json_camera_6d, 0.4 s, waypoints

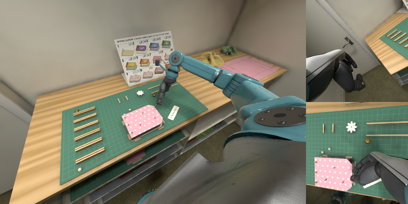R 32 -2 565, -31 92 -24, -7 23 97, 8, tips 15 35 125, 21 59 125, 4 58 125. L -498 191 43, 1 68 73, 60 58 -55, 13, tips 17 -27 107, 17 -67 108, 6 -44 74. Base. Head -37 47. Camera 494, 0 -68 -73
{"right": {"position": [0.032, -0.002, 0.565], "rotation": [-0.948, -0.319, 0.004, -0.074, 0.232, 0.970], "gripper": 0.008, "thumb": [0.015, 0.035, 0.125], "index": [0.021, 0.059, 0.125], "middle": [0.004, 0.058, 0.125]}, "left": {"position": [-0.498, 0.191, 0.043], "rotation": [0.799, -0.442, 0.408, 0.602, 0.580, -0.549], "gripper": 0.013, "thumb": [0.017, -0.027, 0.107], "index": [0.017, -0.067, 0.108], "middle": [0.006, -0.044, 0.074]}, "base": [0.000, 0.000, 0.000], "head": [-0.644, 0.821]}

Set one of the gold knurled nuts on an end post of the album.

{"right": {"position": [0.036, -0.016, 0.555], "rotation": [-0.934, -0.194, -0.301, -0.327, 0.119, 0.938], "gripper": 0.008, "thumb": [0.016, 0.036, 0.125], "index": [0.021, 0.058, 0.126], "middle": [0.004, 0.058, 0.125]}, "left": {"position": [-0.498, 0.191, 0.043], "rotation": [0.799, -0.442, 0.408, 0.602, 0.580, -0.549], "gripper": 0.013, "thumb": [0.017, -0.027, 0.107], "index": [0.018, -0.067, 0.108], "middle": [0.006, -0.044, 0.074]}, "base": [0.000, 0.000, 0.000], "head": [-0.644, 0.821]}
